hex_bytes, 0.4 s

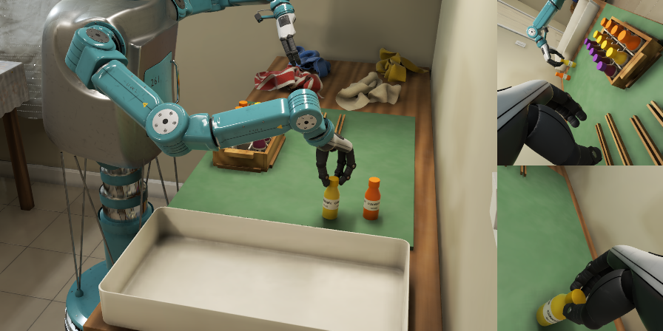R 192 649 1196, 0 100 0, 84 0 55, 18, tips 15 31 124, 21 63 125, 4 64 125. L 145 557 1811, 36 93 -8, 4 7 100, 42, tips 15 -18 125, 21 -76 125, 4 -75 125. Base. Camera 1560, 0 46 89, 100 0 0

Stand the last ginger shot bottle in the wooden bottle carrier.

A087D9632800800800F728007D98098088048097FC7EC7FC8008008008008008008EE800800800800800800800800800800800800
